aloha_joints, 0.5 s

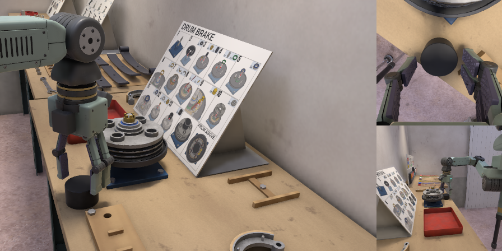R joints 84 110 -74 132 -65 88 -12, 546 -73 53, 0 0 -100, 89 -46 0, 69. Torso joints 566. Base. Camera 672 -670 410, 9 92 -39, 100 -7 7
[1.471, 1.912, -1.285, 2.310, -1.130, 1.543, -0.209, 0.58, 0.566, 0.000, 0.000, 0.000]

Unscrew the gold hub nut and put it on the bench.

[1.348, 2.009, -1.148, 2.144, -0.973, 1.647, 0.800, 0.28, 0.567, 0.000, 0.000, 0.000]
